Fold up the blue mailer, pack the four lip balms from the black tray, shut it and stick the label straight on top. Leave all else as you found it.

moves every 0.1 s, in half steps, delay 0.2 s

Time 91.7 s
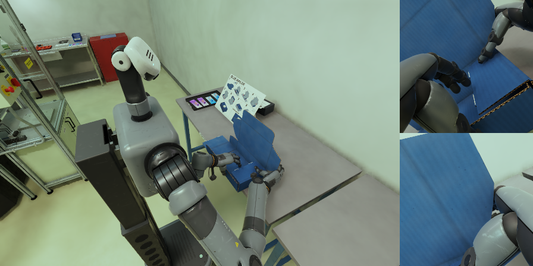C540 R576688404501532595598483505096t518492622i529608623m506607625r482607621e516643284 L530689401533593517417537459070t517496624i528410625m506409625r484410621e415671427

Ri500498501 L522526498494500510500i500503500e530500502
L510518507496502507500t500498500i500501500m500501500e518500513
Lt501488500i500506500m500503500r500504500
Lt501476498i499512499m500506499
Rt500500499 Lt502470496i499516499m500508499
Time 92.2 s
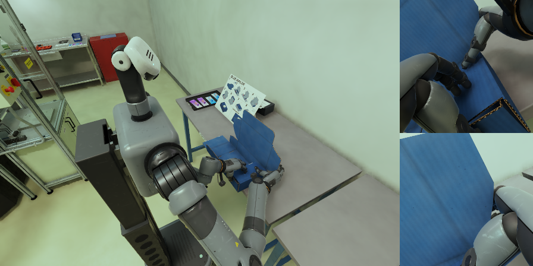C540 R576688404501532595598483505096t516492622i529606624m506607625r482607621e516643284 L536693396528595514416531456064t517494624i527414625m506415625r484414621e425672423

Rt501496500 Lt501481497i499510499m500504499
Rt502495500 Lt501485497i499512499m500509500r501506500
R498494499500490500500 Lt500493499i499508499r501511500
R497488490500476500500t501498500 Lt500497499i499506499r501512500
R498484486501466502500 Lt500499500i500504500r501509500
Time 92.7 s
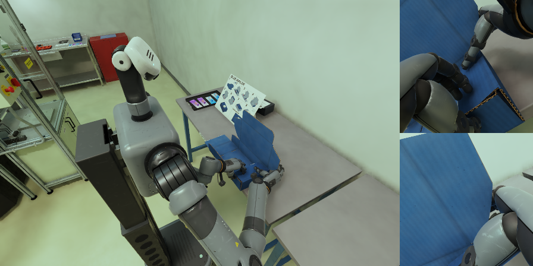C540 R575688404500532595598483506096t516488622i529606623m506607625r482607621e516643284 L536693396528595514416531456034t518475623i526425624m506425624r485421621e425672423

R497484482499464502500r500499500 Lm500502500
R500488479498466501500 Lt499500500m500501500r500503500
R502494479498466499500t500503501i500498501m500497500r500497500 Lr500502500
R502498479499464496500t500501500i500499500m500499499r500499500 Lr500502500
R504500478499464496500t500502501i500498501m500498500r500498500 L501504498t500501501i500503500
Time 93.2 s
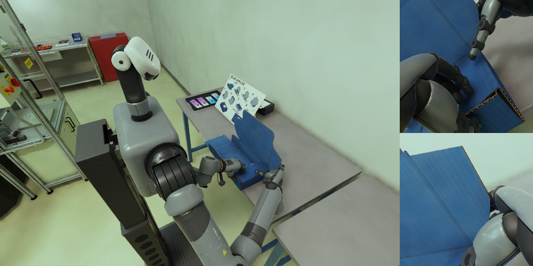C540 R574684400470533590592484537096t517487622i529606624m506607625r482606621e507651284 L536693397528595514416531456033t517477623i526426625m506430624r486432621e425672424

R504502478498464494500t500500501i500500501m500500499r500501500 Li500502500
R505502480498462494500t500503501i500498501m500497500r500498500 L499504498i500502500
R508516485498462494500i500497501r500498500 Lt500512500i501489500m500486501r498481500
R513536496500464492500t500501500i500499500m500499500r500500499 L500504500
R506546507499476496500t500504501i500501500m500496500r500496500 Lt500501500i500501500m500499501r500495499
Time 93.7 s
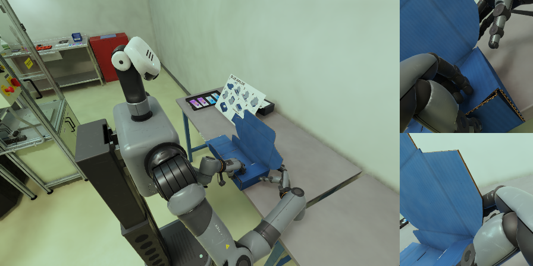C540 R574685394443536573572481566096t517490623i529603625m506603624r482604621e512653292 L536693396528595514416531456034t517478624i526426625m506429624r486433621e425672423

R494546514495492504500t500510502i500495501r501494500 Lt500501500i500501500m500501500r500500499
R483538513490506509500t500520504i499488503m500494501e493504498 L502502506497502503500t500504500i500497500m500496500r500497500
R476526509490518515500t501532503i499480504m500492501e477506471 L501504510491504507500i501494499e505500517
R471516502492522517500i499484503 L502508516486506508500e510500535
R473510499494522514500t501524498i499484502m500494500 L507512519482510511500i500496500r500498500e513498546
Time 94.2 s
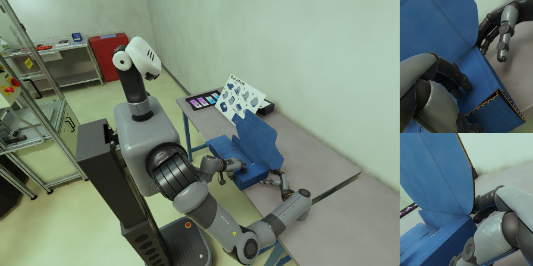C540 R573695396435537566566485574077t517505626i528598626m506598625r483598621e519653303 L536693397527596512415529457053t517488624i527418625m506418625r484418621e425672424

R479508500494514510500t501516497i499487501m500496500 L509518518477514513500t500501500e514496558
R484508501t502517495i499482499m500493499r500496500 L511524516472514512500e513492561
R486510502t503527487i497462492m500473496r501492500 L511532509470514513500e508494543
Rt503519490i497467494m500477497r501487500 L510536499469516515500t501495500
Rt502507495i498477496m500484498r501485500 L509536487475514513500t501493500i500501500
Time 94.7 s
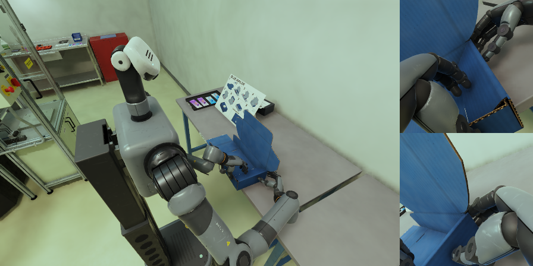C540 R569697395440534573576494565045t516529625i528591627m506589625r483595621e513654295 L538697400517598490408512462066t516497623i527413625m506415625r484415621e428671437

R488508503t503497500i499488498m500494499r501484500 L512530476482508511500t502489501
R487508506t502492502i499491499m500497500r501486500 L515524471490504507500t502487501
R483510507501500502500t502490503i499493499 L518524462t503486500e525500493
R482510511t502489503i499494499m500498500 L521524457t503485500i500503500e534498503
R480512516t503489503 L523520456495508505500t502483500e537496506
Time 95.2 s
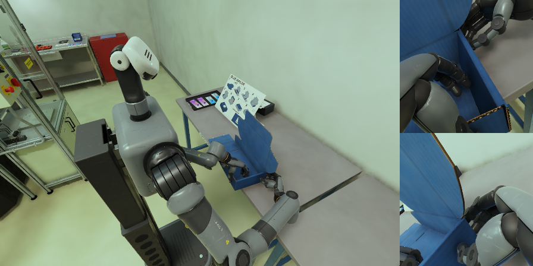C540 R570697395441535573576494565027t514534620i526579625m506576625r485573621e513654295 L538702398508596473406499467069t516499623i527413624m506415625r484415621e430671439

R506504500501500502500t504489503i499494499 L506504500501500502500t501482500i500504501e498500499 B500500500
R504504501t504491503 L504504505500502500500t501481500
Lt501482500i500505501
Ri500495500
Lt501484500
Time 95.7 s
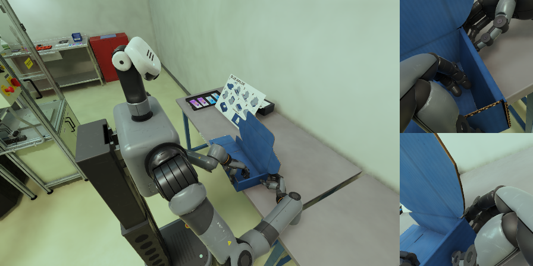C540 R572697394442535573577494564038t517522623i526579624m506576625r485571621e513654295 L539703396509596474407500464062t517494623i527415625m506415625r484415621e431671439

R490504503t500499500i500496500m500499500
R488504503501500502500t500492501i500502501m500505500r499507501 L507502502500504500500t501485499
R486504502501502502500t500482501i501511501m500514500r499513501 L504504501500506500500t501484499i500501500
R486504502500502500500t500478500i501514500m500515500r498518500 L504504501500506500500
R488502503500504500500t500498500i500496499m500499500r500505499 L504506501500508500500i500501500
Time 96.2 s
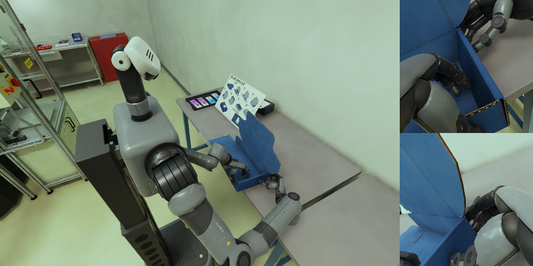C540 R572697394443535574577494563047t516518624i527582625m506580625r485575622e512654294 L539703396508596473406498467060t518492624i527416625m506415625r484415621e432671440

R492502500499504502500t500500499i500495499m500499499r500505498 L506506498500508500500t499488500
R493502498499502502500t500495500i500501500m500505500r499509499 L503506497500508500500t498490500
R487502498501502502500t500489500i500505501m500510500r499511500 L503508497500508500500t497491500
R487502499500504500500i500504501m500509500 L503508497498508501500
R492502500500504500500t501497500m500506500 L503508497498508501500t496492499
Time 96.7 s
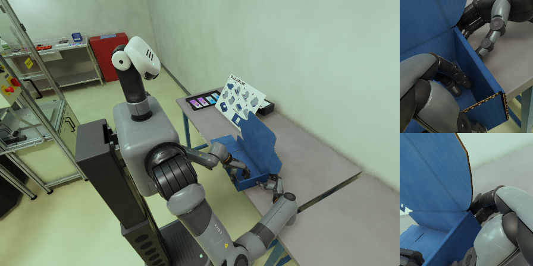C540 R570698394445535576580494560074t516503624i528594624m506592625r483592621e510654292 L539703396506596472404498472056t519487624i527415625m506415625r484415621e432670442

R494502500t501499500m500501500r500501500 L503510497501508502500t496494499
R492502500501502502500t501502500m500499500r500498500 L503510495501510502500t496495499i500503500
R492502500501504502500t501509501i499493501m500496500r500496500 L502512493499510502500t496495499
R490502501500504500500t501516501i499488502m500494500 L502512491499510502500t496495499
R490502501500504500500 L502514491499510504500t496495499i500502500
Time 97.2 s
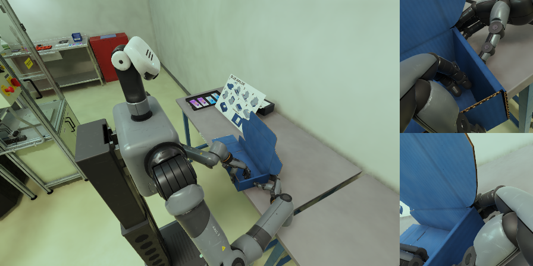C540 R568698393448534578582495557085t516498624i528600624m506598625r483595621e508654290 L540703396505596472403498477057t518489624i527415625m506415625r484415621e433670443

R488502503501504502500t501511501i499491501m500496500 L501514489499512504500
R487502506501504502500t501507501i499493501m500497500 Lt497495499i500501500
R486502508t502504501i500494501m500498500 L500514485499510504500
R484504511t502502501i500495501r500499500 L501512481t497494500i500499501
R483504513502502499500t502501500i500496501m500499500 L502512477
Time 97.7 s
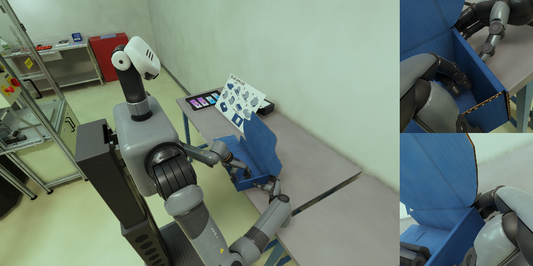C540 R568698392450535580584495554083t515499624i528600624m506598624r483594621e506654288 L540703396504596471402498481059t517492623i527417624m506415625r484415621e433669445

R482502516 L504510472i500498501
R480504518 L505510467t497492500i500496501
R479504521t502502501 L505508465t498491500
Rt503502501i500497501 L506506463i501494501
Rt503502501 L507504465t501490500i501493500
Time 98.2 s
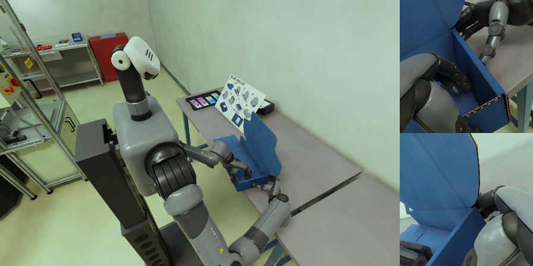C540 R568698393451535580584495554086t514496623i528600624m506598624r483594621e506654288 L541703396504596472402498481060t514493623i527419624m506415625r484415621e434669444

Rt504502501 Lt503489501
Lt505489501i501492501
Lt506489501i501492501
Lt507488501
Rt504503501 Lt508488501i501492500
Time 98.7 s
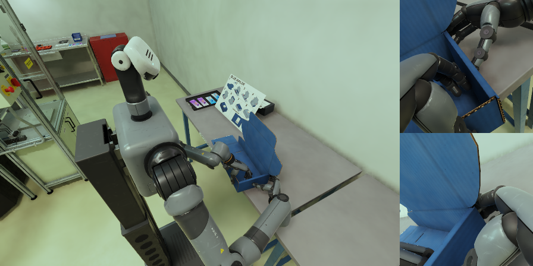C540 R567698393450535579583495555087t513495623i528600624m506598624r483594621e506654288 L541703393502596472402497483061t512493623i527418625m506415625r484415621e436669443

R482504518502508501500t504504501 L507502479498508501500i501491499
R482504516 L506500477498510501500t507488500
R480506516502510501500 L507498479499510502500i501491499
R482506516t505503501 L507494481
R480506516504508501500 L509490481
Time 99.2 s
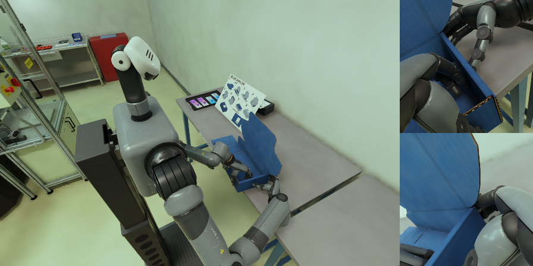C540 R567698393451535580584496554088t512495622i528600624m506598624r483594621e506654288 L541703392501596472401497486060t517491624i527415625m506415625r484415621e436669444

R480506518 L509488479496506499500
R479506521 L508486477
L510484476
Rt505503501
L510484478t502490500
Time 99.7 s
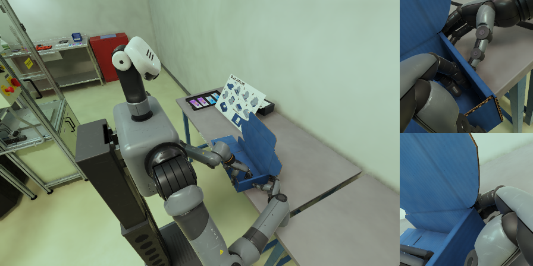C540 R567698393452535580585496553088t512494622i528599625m506597624r483593621e505654287 L540703392500596472401496486060t518491624i527415625m506415625r484415621e437669444

hold
hold
R477506521502504499500 L509492474495502497500
R477506521504500499500i500499500 L508498471495498497500t502490499
R477506523504496501500 L506500471497496497500t502490499
R476506524504496501500 L506502471496496499500
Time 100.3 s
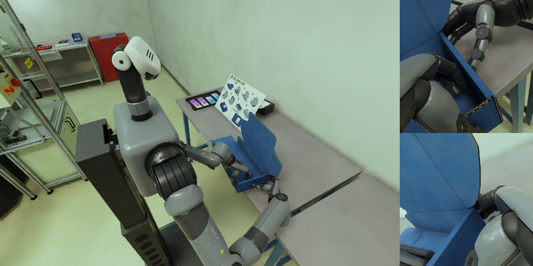C540 R567698393450536579584496555088t511494622i528599625m506597624r483593621e506653287 L541703391501596472401496484060t518492624i527416625m506415625r484415621e437669443

R476506524504496501500 L506502471496496499500e512500492
R476506524502496501500 L506502471496496499500t502489500e516498499
R476506524502496501500 L508504471496496499500e516498499
R475506522504496501500 L508504471496498499500t501488500i501490499e516500498
Li501490500e514500498
